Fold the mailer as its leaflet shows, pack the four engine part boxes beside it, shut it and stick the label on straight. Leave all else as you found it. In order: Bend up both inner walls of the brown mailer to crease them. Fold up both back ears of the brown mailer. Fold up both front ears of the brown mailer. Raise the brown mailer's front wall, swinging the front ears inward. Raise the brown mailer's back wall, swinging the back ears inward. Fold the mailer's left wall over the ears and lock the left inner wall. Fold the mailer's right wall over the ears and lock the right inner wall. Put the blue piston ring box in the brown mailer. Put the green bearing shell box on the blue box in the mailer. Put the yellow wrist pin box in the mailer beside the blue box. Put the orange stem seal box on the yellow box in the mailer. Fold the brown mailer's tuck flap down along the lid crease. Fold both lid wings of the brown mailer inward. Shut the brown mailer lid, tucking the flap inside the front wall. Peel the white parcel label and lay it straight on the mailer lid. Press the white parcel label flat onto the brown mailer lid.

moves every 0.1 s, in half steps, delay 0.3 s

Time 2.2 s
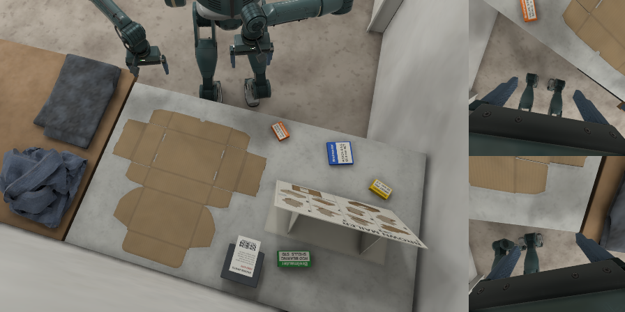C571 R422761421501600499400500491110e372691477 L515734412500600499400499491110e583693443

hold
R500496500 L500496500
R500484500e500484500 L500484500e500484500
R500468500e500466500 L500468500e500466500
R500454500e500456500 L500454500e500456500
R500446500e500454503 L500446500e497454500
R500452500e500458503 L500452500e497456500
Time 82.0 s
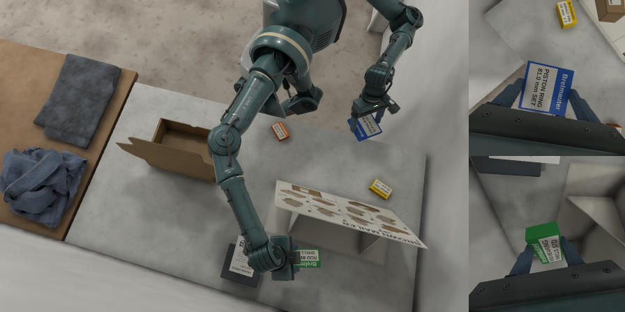C571 R546740251549587500500500600052e495694322 L621762367514593467408500460090e651725447

R501402528 L568472572501462498500
R502410547 L568472572500460500500e528480562
R502424567e456474527 L567470574502460501500e533460566
R505440585498498499500e443470542 L563470569501464498500e528450559
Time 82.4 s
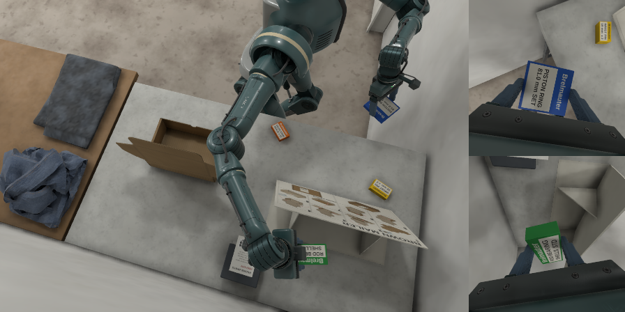C571 R546717254549587500500500600052e497695321 L636755383523593473424500435090e658724460

R507460596500494500500 L538484542501478498500e516468538
R509476603501486498500 L512494514e506488512
R511492607501474498500 Le502498501
R513502608501466498500 L500500500500500500500
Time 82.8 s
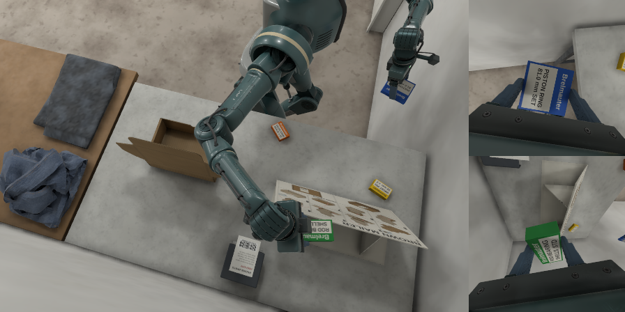C571 R547703270549587500499501600052e489690326 L650749398530593480445500417090e664717474

R513510608501458498500
R513520608501452498500 L500500500
R511530607503448500500
R511538604503446500500
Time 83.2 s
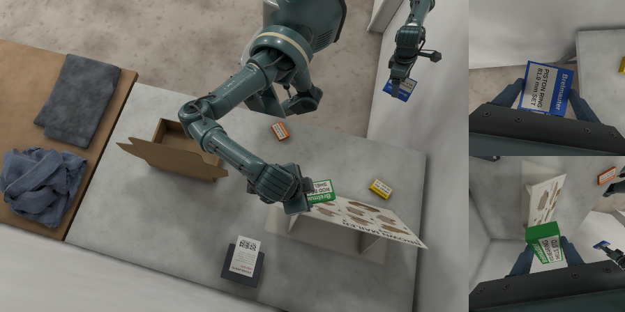C571 R549701293547587510479501598052e478686336 L650749399530593480446500416090e665715475

R510544601501444498500
R508550597501444498500e490514510
R508552595503444500500e497514500
R507550586503448500500e500512497
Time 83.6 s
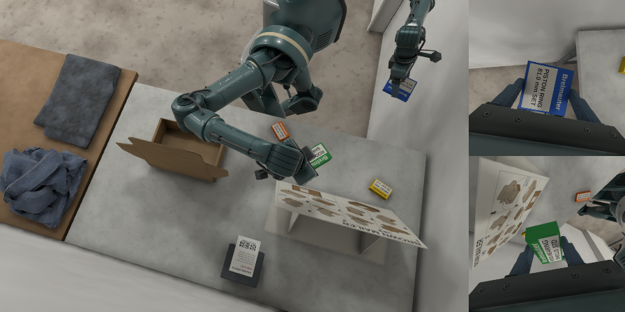C571 R551709316540588527444500583052e473687342 L650749399530593480446500416090e665715475

R504530554504468498500
R501510518501488498500
R499500502501498498500
R500498500
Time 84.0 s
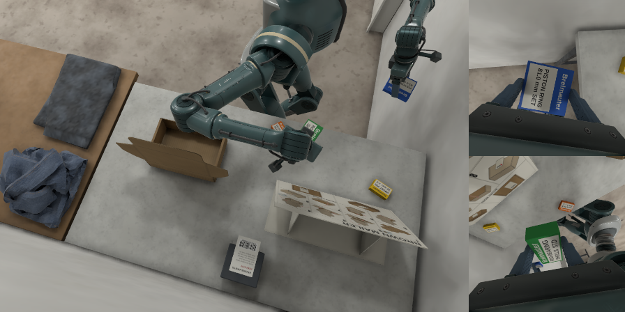C571 R553719335527588540417500556052e472690343 L650749399530593480446500416090e665715475

B500500499
B498499493
B494497482
B489495468
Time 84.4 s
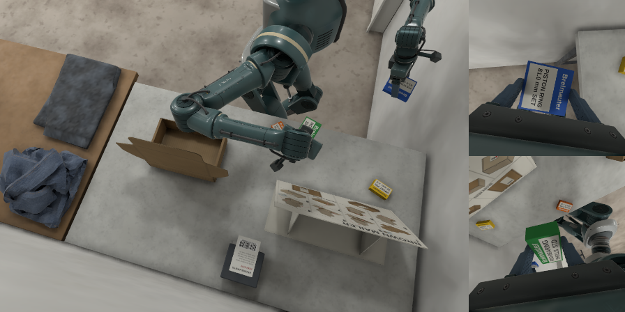C571 R553720336527587541416500554052e472690343 L650749399530593480445500416090e665715475

B485493456
B482491445
B480490437
B478489431
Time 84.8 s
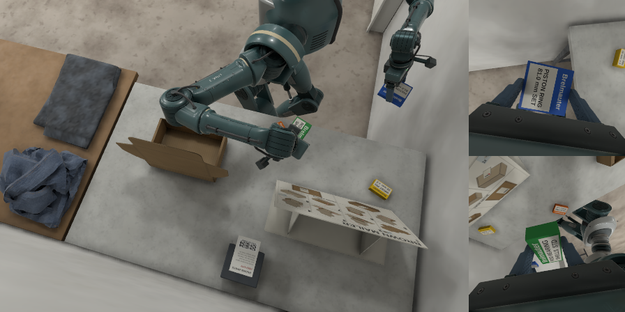C571 R542720336529587539420500560052e464690347 L643749392529593478440500420090e664715470

B476489427
B475489425
B476489426
B477489429
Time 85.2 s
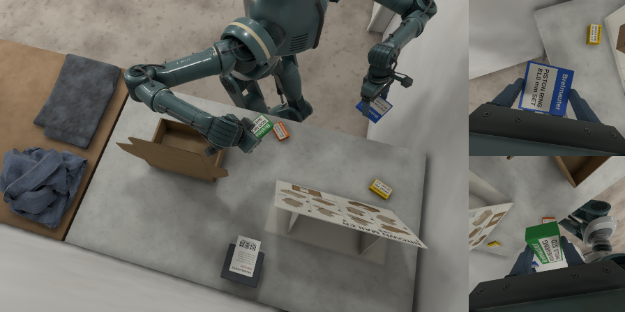C571 R511720341537587533433500574052e438690366 L621749376524593473425500433090e657715449

B479490435
B481492443
B485493453
B489494464
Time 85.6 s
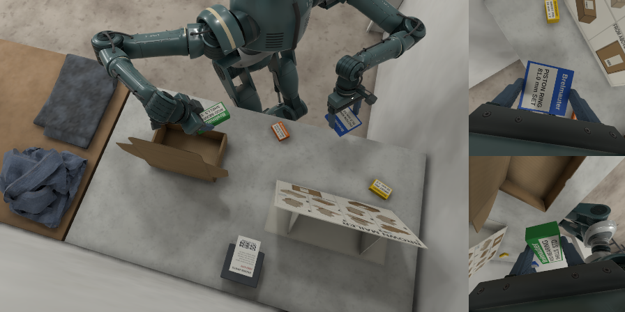C571 R477720354543587524451500587052e412690395 L592749364517593469413500451090e643715427

B493496477
B497499490
B499499493
B500496484
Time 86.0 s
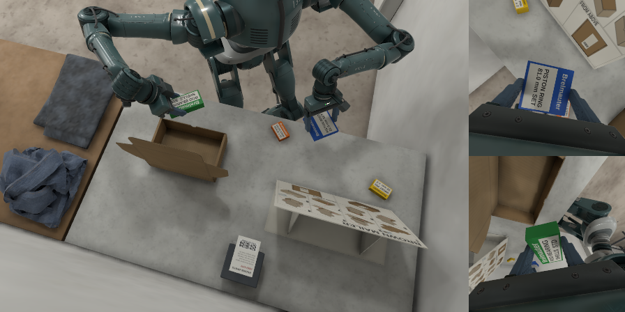C571 R459720365546587518463500593052e398690417 L575749360513593467407500463090e632715414

B499492470
B499489458
B498486447
B498484438
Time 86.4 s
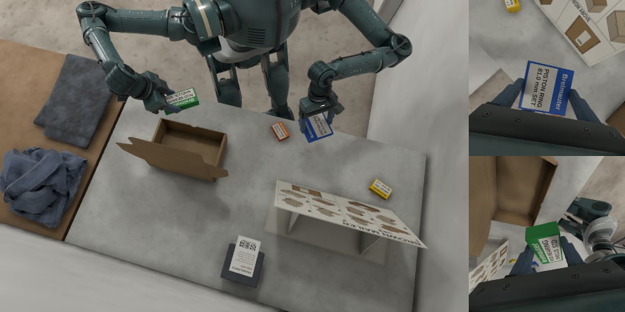C571 R455720368546587516467500594052e396690422 L570749358512593466406500467090e629715411

B497483431
B497482427
B497481425
B497481425
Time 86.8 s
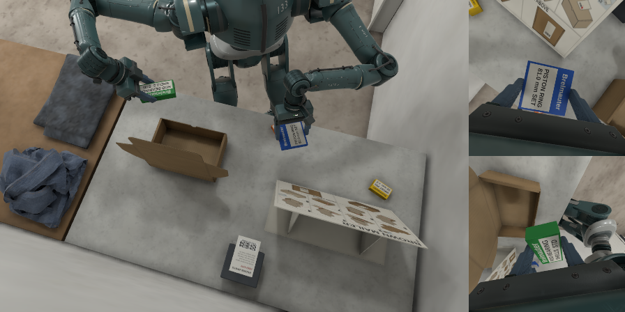C571 R434720378548587508483500599052e386690440 L546749349506593465401500484090e616715393

B497482427
B497484432
B498485439
B498487447
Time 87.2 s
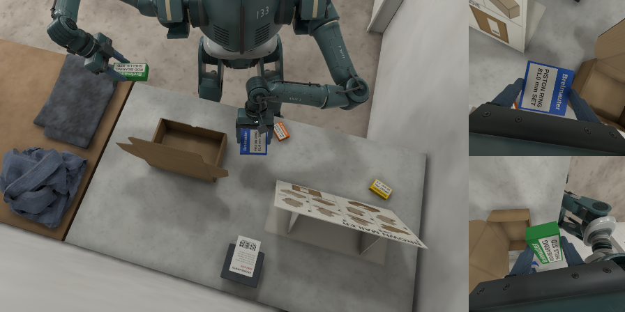C571 R411720398549587497506500600052e378690468 L514749345498593464400500506090e591715371

B499489458
B499493470
B500496483
hold
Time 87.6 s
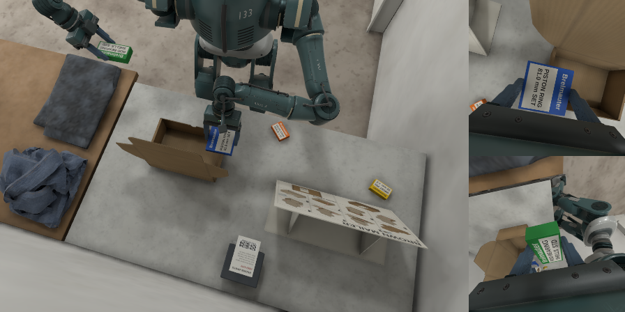C571 R396720417548587488524500597052e377690494 L488749346492593465403500524090e568715358

hold
hold
hold
hold
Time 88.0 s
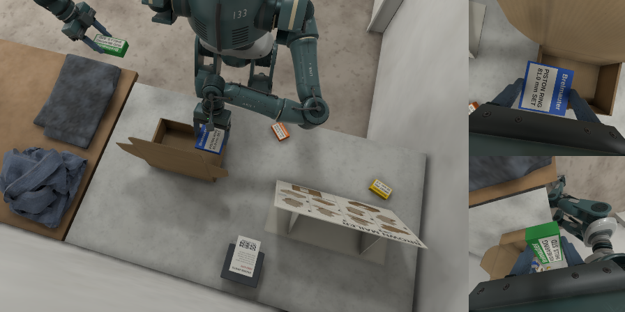C571 R394720422547587486528500596052e377690502 L482749347490593466404500528090e559715355

R514514463 L470524492
R529528424 L444548485500498500500
R534536407500498500500 L432560480500496500500
R534534410 L438562482
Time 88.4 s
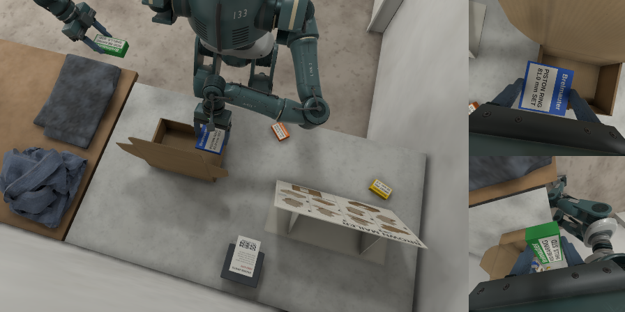C571 R394720421547587486528500596052e377690501 L481749347490593465404500528090e560715355

R535532411 L457570490500498500500
R534532410 L478580496
R534534410 L491582498e496532512
R534532410498498499500 L497576500
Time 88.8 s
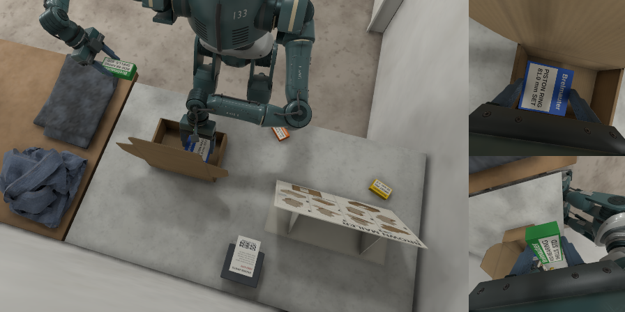C571 R401728402547587487527500596052e368692485 L468763343491593465403500526090e548721356

R535532411 L499562502
R532532416 L500546500500500500514
R520520447499500502500 L502524501
hold
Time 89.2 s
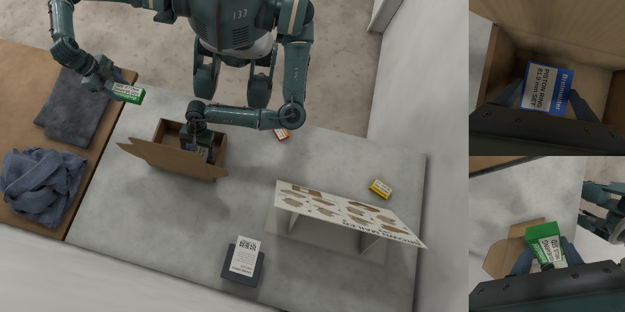C571 R408735382548587487526500597052e362699463 L466780343491593465403500526090e546728358

hold
hold
hold
hold
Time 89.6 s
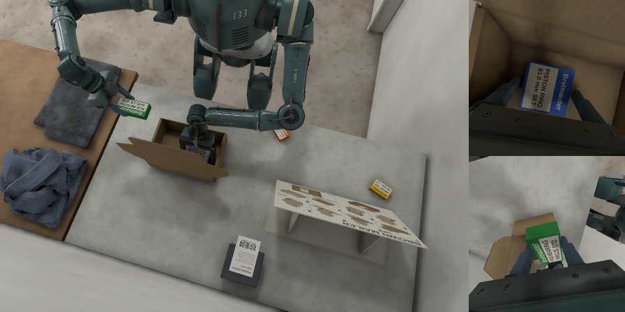C571 R412739373547587488526500597052e362704450 L466784343491593465403500526104e546731360

R500498500
L500484500
L500458500
L500436500
L500428500e498464486
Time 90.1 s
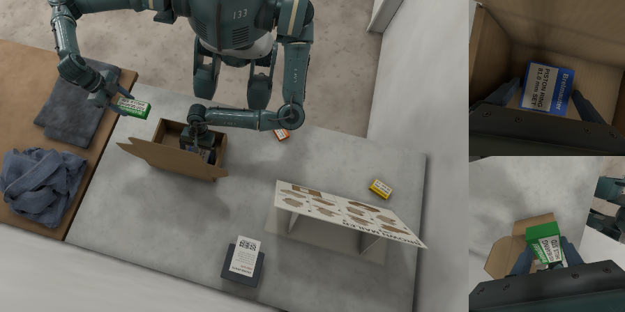C571 R412738373547587487526500597052e362704450 L466784343491593465403500526104e546731360

R517504491 L500426500e497460485
R547516475e505510461 L500424500500498500500
R571524464e509516442 L526442495500494500497
R580526458e515520431 L571474486500486500500
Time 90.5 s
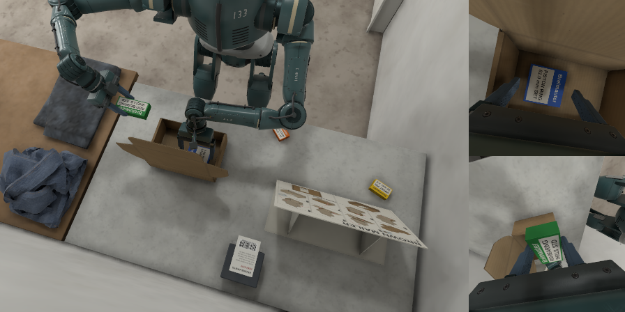C571 R412738373547587487526500597052e362704450 L466772343491593465403500526104e546726358

R584528456e521522423 L603498481502480501500
R584528456 L614504479503478500497
R584526456 L614502479501478498500
R583526458 L611500480500478500497
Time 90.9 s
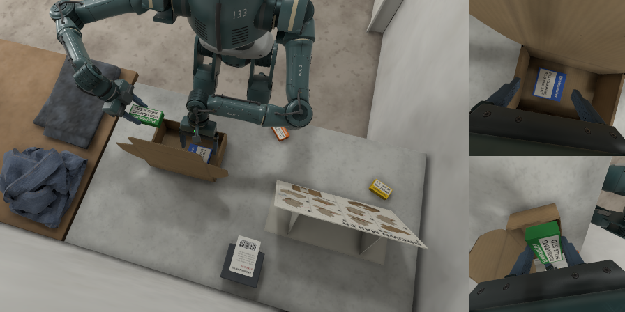C571 R425743366547587487526500597052e364708438 L473760341493593465402500520101e551720355

R583528458 L613500481502476501500
R583530458 L614500479503476500497e594486535
R578540461 L613500478501478498500e591480539
R565556464 L611498480501478498497e584482545
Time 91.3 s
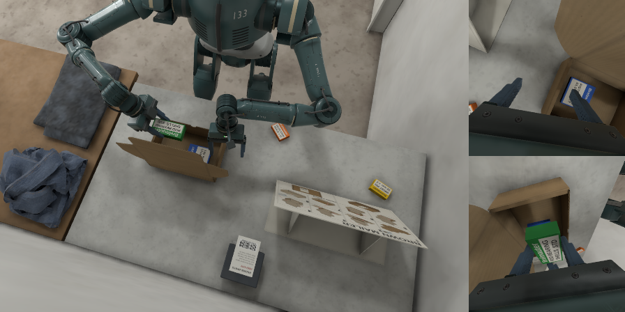C571 R443749357547587488526500597052e371713421 L498761337498594465400499504095e573721359

R545572474 L613498481501478498500e582480551
R525584487 L611498480500478500497
R509580495 L611498480500478500500
R500568500 L611498480503478500497
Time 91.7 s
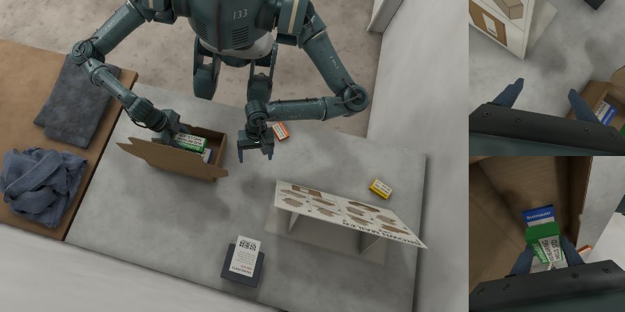C571 R460759348547587488526500597052e382718407 L523761332504594466401499487089e593718368

R499544502 L611498480503478500500
R499524502 L613500481500478500497
R500510500500498500516 L613502481500478500500
L611502480500478500497
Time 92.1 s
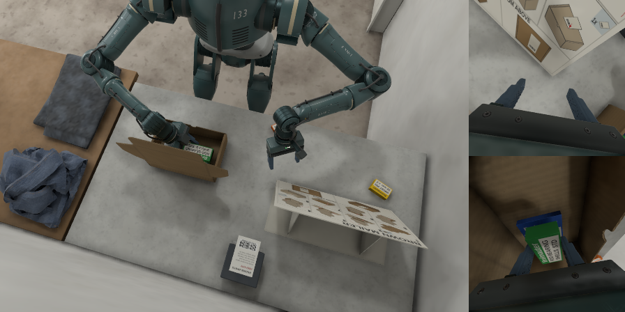C571 R463776346547587488526500597052e386726407 L547760328509594468404499470083e609713380

R500500500500500500500 L611504480501478498500
L613506481501478498497
L613508481500478500500
L611510480500478500497
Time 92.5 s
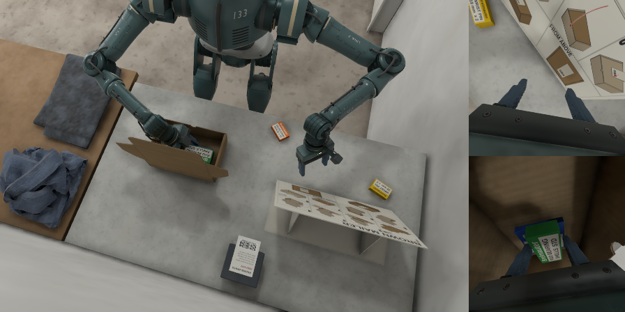C571 R463779346547587488525500597066e386728407 L572760324514595470411499455077e618708392

R499484502 L611512480500478500500
R497454500 L611514480501478498497
R490428503e484462498 L610516481500478500500
R480418507 L609520483500478500497
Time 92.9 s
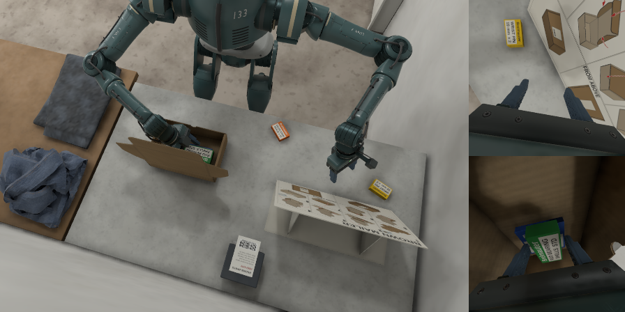C571 R463779346547587488525500597068e386728407 L596762320518595474419499441071e622704400

R467418513 L605522482501478498500
R455424519 L595522482501480498500
R459444517 L568518487500486500500
R481474508 L531508496
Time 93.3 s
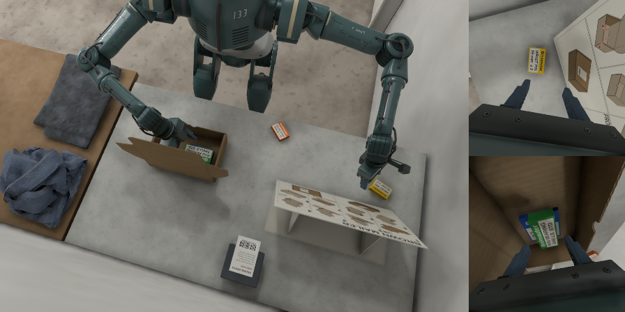C571 R461766347547587487525500597068e383721407 L621766316522595478430500428065e623704401

hold
L498500499
hold
hold
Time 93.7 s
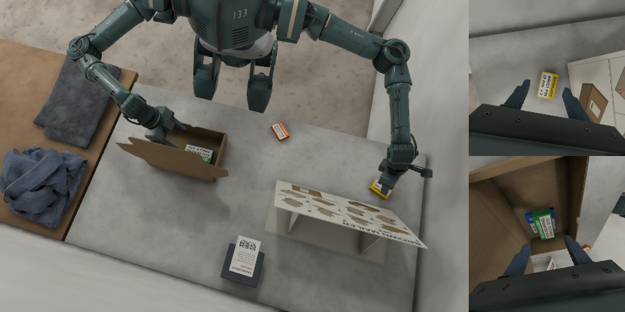C571 R454754350547587488525500597068e378716411 L636769313524595481438500421065e621706398

L495536496e496502489
L492572494500500500497e489516481
R500500500 L494576495e489520481
L497562500500500500497e491520488
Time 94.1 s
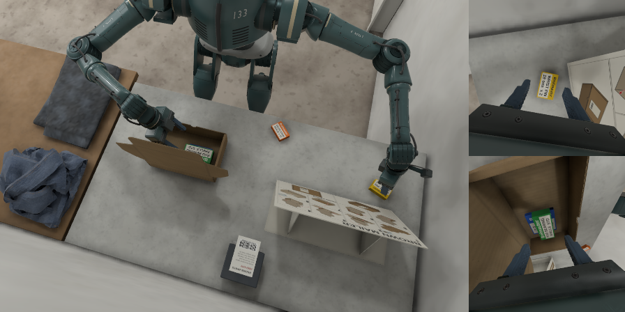C571 R454754350547587488525500597068e378716411 L635770313524595481438500421065e621706398

L498532499
L500510500500500500497
hold
L500500500500500500497
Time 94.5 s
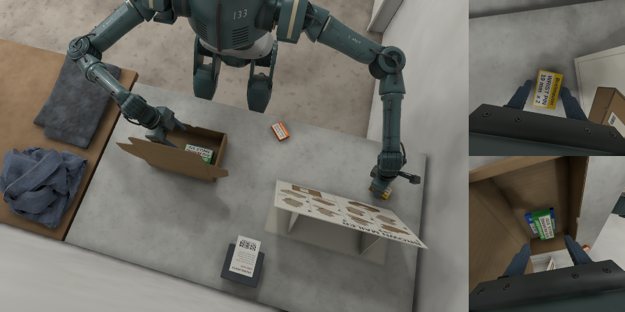C571 R454754350547587488525500597068e378716411 L634785312524595481438500421059e619710394

L500500500
L500500500500500500497
hold
L500500500500500500497
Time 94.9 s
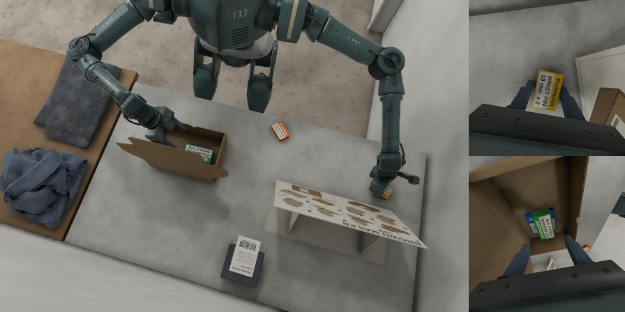C571 R454754350547587488525500597068e378716411 L634785312524595481438500421053e619710394

hold
L500500500500500500497
hold
L500500500500500500497
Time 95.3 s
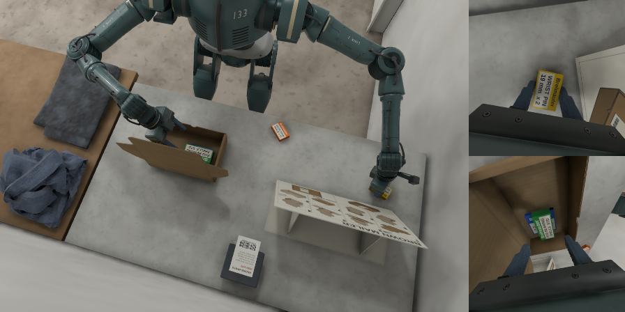C571 R454754350547587488525500597068e378716411 L634785312524595481438500421047e619710394

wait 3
R488486503484476505497 L500482500
R476470505467452513500 L500462500
R471462505461442515500 L500436500
R469464504462442514497 L493426502500502500500
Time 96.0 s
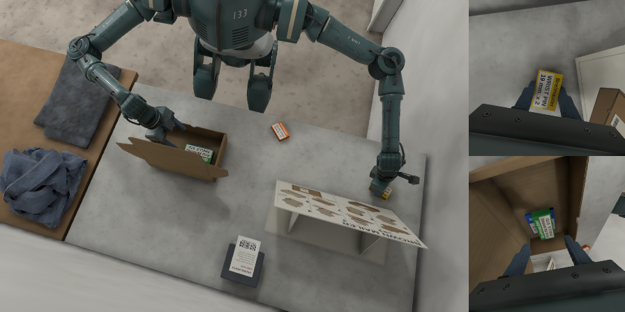C571 R454754350547587488523501597068e378716411 L634785312524595481438500421044e619710394

R466464502462442514500 L453446509500508500500
R464462498462442514497 L409476516500516500500
R465462496462442514500e483478522 L389490520500518500500
R464464495462442514497 L387490522500518500500
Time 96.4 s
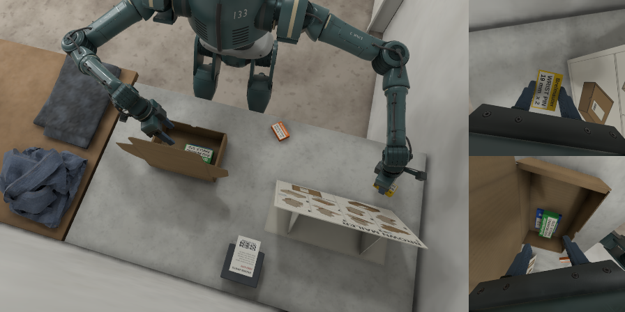C571 R447746351544588481480530593062e375713415 L633772312524595480437500422044e621707397

R462464494462442514500 L389490520500520500500
R463464492462442514497 L389490520502520501500
R463466489462442514500 L387490522502520501500
R464468488462442514497 L387490522500520500500e488504476
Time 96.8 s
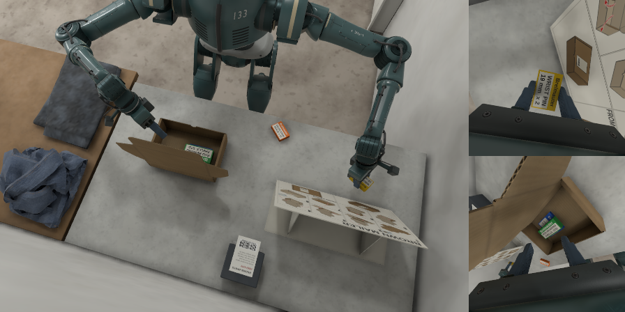C571 R440738350544586475441549563056e371709420 L609769317522595477427500431044e622705399

R464468488462440514500 L389488520500518500500
R467468487462440514497 L389488520500518500500
R469470484461442515500 L387488522502520501500
R471472482461442515497 L387488522502520501500
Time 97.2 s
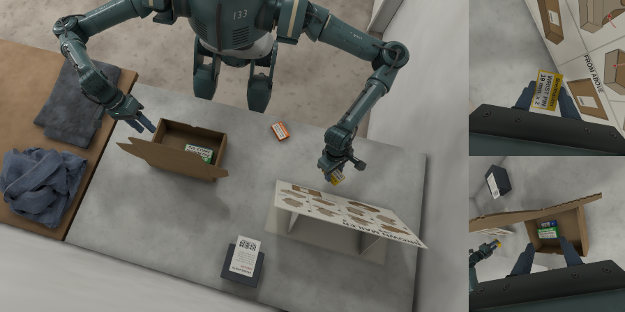C571 R432730348548583470417554516050e369708425 L585767321518595474418500443044e620706396

R472474484462442514500 L389488520500520500500
R476478482462442514497 L389490520499520502500
R479482481462442514500 L387488522499518502500
R482484481461442515497 L389488523500518500500e440514441
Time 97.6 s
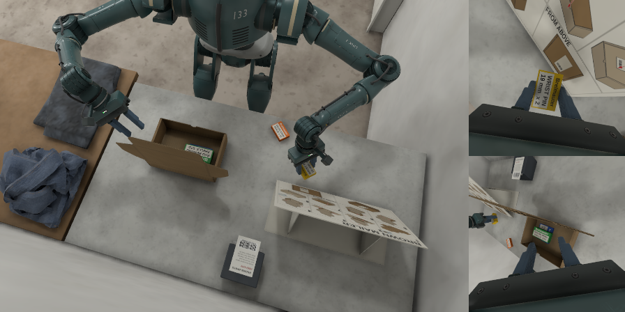C571 R425723344552579468416541464044e368708426 L560765326514595473410501456044e614711387

R487486480459442514500 L389490520502520501500
R491490478460442512497 L389490520502520501500
R496494479462442514500e514498473 L389490523500520500500
R499498479465446513497 L389490523500518500500
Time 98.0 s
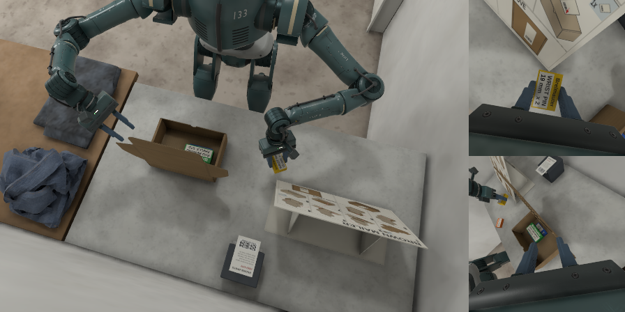C571 R420719340558576469438516423038e370709423 L536762331510595470405500469044e603715375

R501498488475466509500 L387492522500518500500
R501500496490488503500 L389492520500520500500
L387492522499520502500e405500470
R499500502 L389492523499520502500
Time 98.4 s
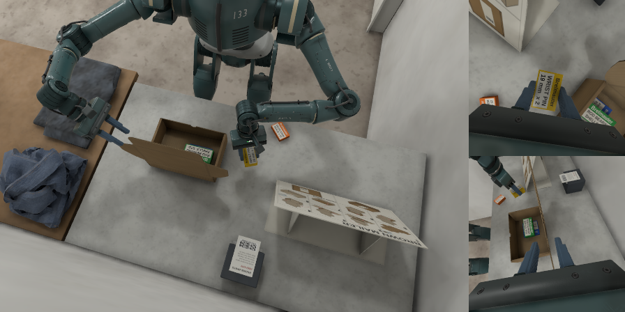C571 R419718336562574473473488404032e372709418 L511761336506595470401500483044e585719363

L389496523502520501500
R500498500500500500497 L387496522502520501500
R500500500500500500497 L387496522499520502500
L389498523499518502500e402486503
